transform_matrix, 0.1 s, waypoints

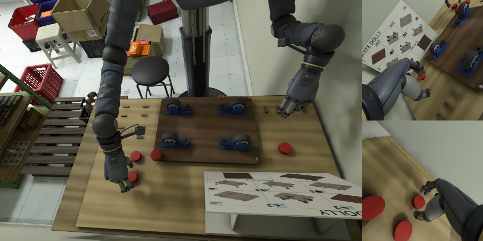R 578 -458 891, 0 0 -100, 99 -16 0, 57, tips 15 11 125, 24 83 126, 6 83 126, -10 40 67, -21 39 60. L 526 129 993, 0 0 -100, -73 69 0, 46, tips 16 -16 124, 24 -77 126, 6 -78 126, -10 -40 66, -21 -39 60. Camera 801 -253 1548, -51 4 -86, 25 96 -11
right matrix: 0.156 0.988 -0.003 0.578 0.988 -0.156 -0.001 -0.458 -0.002 -0.003 -1.000 0.891; gripper: 0.057; thumb: 0.015 0.011 0.125; index: 0.024 0.083 0.126; middle: 0.006 0.083 0.126; ring: -0.010 0.040 0.067; little: -0.021 0.039 0.060
left matrix: -0.687 -0.727 -0.002 0.526 -0.727 0.687 -0.002 0.129 0.003 0.000 -1.000 0.993; gripper: 0.046; thumb: 0.016 -0.016 0.124; index: 0.024 -0.077 0.126; middle: 0.006 -0.078 0.126; ring: -0.010 -0.040 0.066; little: -0.021 -0.039 0.060

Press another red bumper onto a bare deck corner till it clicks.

right matrix: 0.143 0.990 0.000 0.578 0.990 -0.143 0.001 -0.458 0.001 -0.001 -1.000 0.881; middle: 0.006 0.083 0.125
left matrix: -0.687 -0.727 0.005 0.526 -0.727 0.687 -0.001 0.129 -0.003 -0.005 -1.000 0.994; index: 0.025 -0.078 0.126; ring: -0.010 -0.041 0.066
